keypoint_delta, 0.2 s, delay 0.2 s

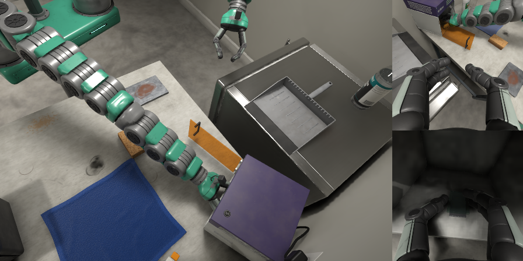R 198 775 173, 78 38 -50, -46 -19 -87, 31, tips 0 -26 145, 12 16 144, -12 29 147. L 160 572 643, -15 62 -77, -98 0 19, 28, tips 0 23 146, 12 -22 147, -12 -22 146. Camera 804, 8 86 50, 100 -9 0

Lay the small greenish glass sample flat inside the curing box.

R500497500510505519490496481t500489500i500518502m500508499 L500500500496500501504500499t500500500i500500500m500499500
